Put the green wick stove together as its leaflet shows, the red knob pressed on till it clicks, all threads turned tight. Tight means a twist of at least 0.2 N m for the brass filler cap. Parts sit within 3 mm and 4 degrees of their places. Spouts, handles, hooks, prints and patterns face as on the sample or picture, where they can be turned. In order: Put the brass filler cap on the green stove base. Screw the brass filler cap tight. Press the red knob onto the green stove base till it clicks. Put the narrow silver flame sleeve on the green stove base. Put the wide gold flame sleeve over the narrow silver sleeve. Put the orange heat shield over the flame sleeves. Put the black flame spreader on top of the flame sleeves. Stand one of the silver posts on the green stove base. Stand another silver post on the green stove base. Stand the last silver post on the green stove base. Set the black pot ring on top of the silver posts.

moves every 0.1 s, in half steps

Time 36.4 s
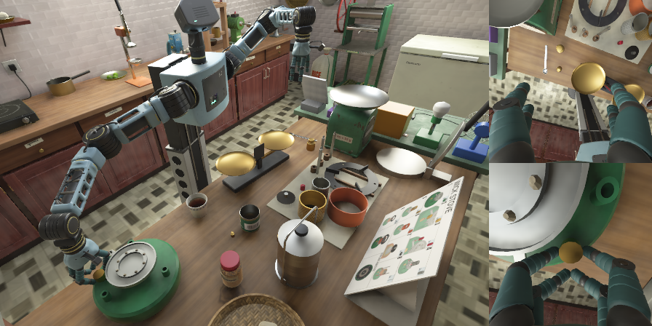C538 R374682358500600500461500408031t518477630i519524631m481508627r481492627e376611433 L555597533500600500461500408112t519566631i519434631m481434631r481566631e527555603

R496498486500400500500
R497498482500386500500t500499500
R502498482498380499500t500501500i500499500m500509502r500491502
R503498484498386499500t500504501i500495500m500507505r500493505
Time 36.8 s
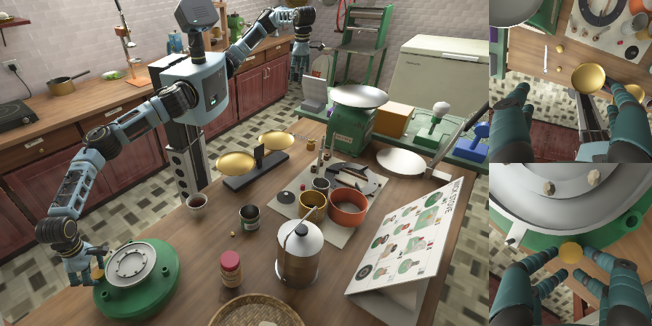C538 R374682355500600500518500402034t518476630i519526631m481513628r481487628e378610430 L555597533500600500461500408112t519566631i519434631m481434631r481566631e527555603

R503498490498416499500
R501498496t500501501i500495500
R500498500500480500500t500506498i500490497m500493497r500507497
R499498502500496500500t500518492i500471487m500474486r500526486
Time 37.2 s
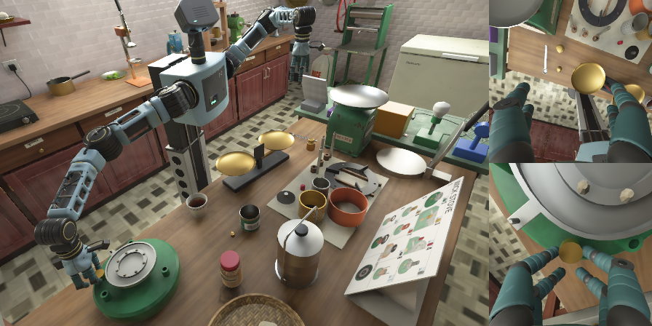C538 R374682354500600500545500411029t518478631i519523631m481515631r481485631e379610429 L555597533500600500461500408112t519566631i519434631m481434631r481566631e527555603

Rt500529485i500458474m500462473r500538473
R499498504500504500500t500528485i500457473m500469477r500531477
R499498504500510500500t501529486i500457473m500472480r500528480
R498496506500518500500
